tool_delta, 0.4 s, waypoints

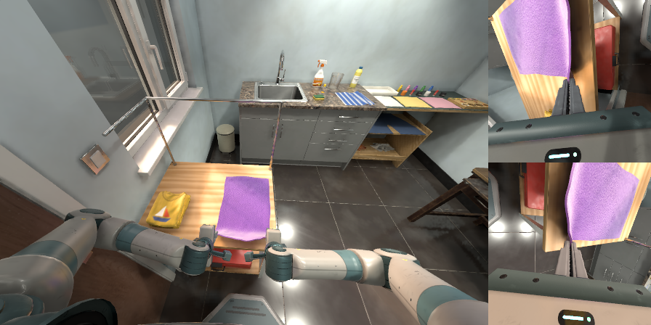R 106 734 266, 4 83 56, 6 -56 82, 3. L -130 735 282, 4 82 57, -6 57 -82, 3. Base. Head 4 45. Camera 1628, 0 71 71, 100 0 0

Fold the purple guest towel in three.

R499547500519500500497 L501452499481500500499 B500500500 E500500
